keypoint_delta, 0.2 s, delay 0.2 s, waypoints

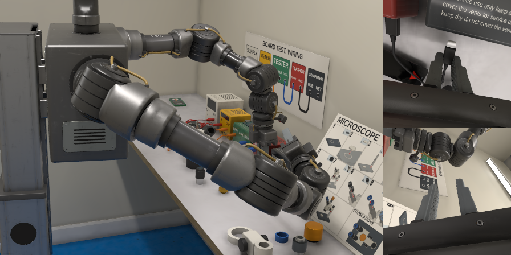R 289 487 1432, -13 -27 96, -58 -76 -29, 29. L 258 660 1680, 6 100 2, 36 -1 -93, 15. Base. Camera 716, 1 31 95, 100 -3 0

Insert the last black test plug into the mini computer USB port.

R500502500499498500499498499 L507506511497500512507500484 B500500500
